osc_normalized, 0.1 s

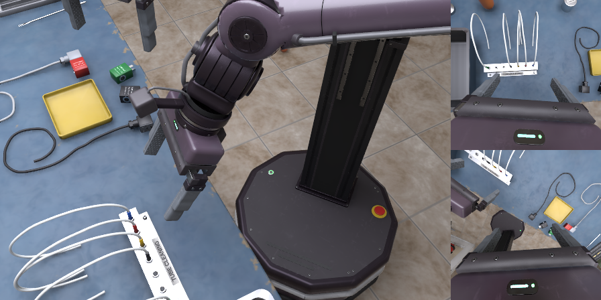R 401 -318 290, 0 0 -100, 0 -100 0, 110. L 522 -184 157, 33 -34 -88, -71 -70 0, 110. Camera 828 56 708, -56 -26 -79, -42 91 0

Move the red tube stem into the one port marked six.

[0.000, 0.000, 0.000, 0.000, 0.000, 0.000, -1.00, 0.000, 0.000, 0.000, 0.000, 0.000, 0.000, -1.00]
